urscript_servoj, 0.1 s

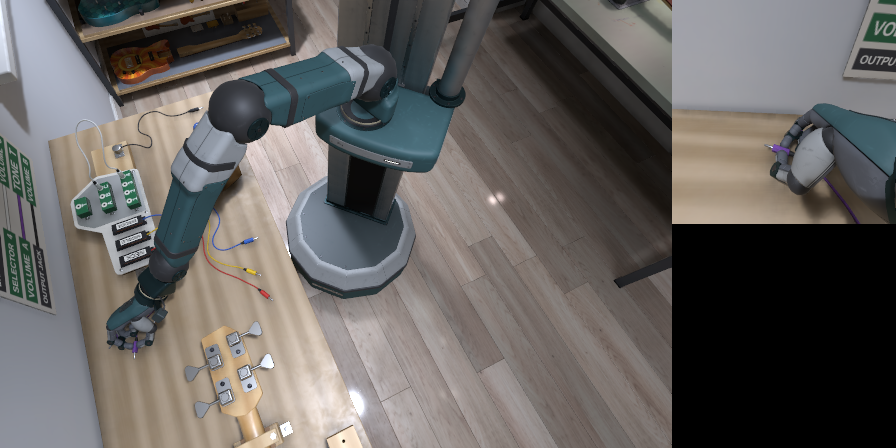R joints 25 63 80 -14 51, 740 -283 805, 54 26 -80, 44 -90 0, 0, tips 18 35 105, 19 56 108, 6 45 64. Torso joints 620. Base. Camera 697 145 1712, -41 -13 -90, -36 93 3
servoj([0.4435, 1.0984, 1.4017, -0.2384, 0.8906])
rq_move(255)
set_thumb([0.018, 0.035, 0.105])
set_index([0.019, 0.056, 0.108])
set_middle([0.006, 0.045, 0.064])
set_torso([0.620])
set_base([0.000, 0.000, 0.0000])

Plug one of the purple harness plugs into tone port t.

servoj([0.4604, 1.0545, 1.4361, -0.2359, 0.8437])
set_thumb([0.019, 0.042, 0.102])
set_index([0.021, 0.047, 0.103])
set_base([0.000, 0.000, -0.0002])
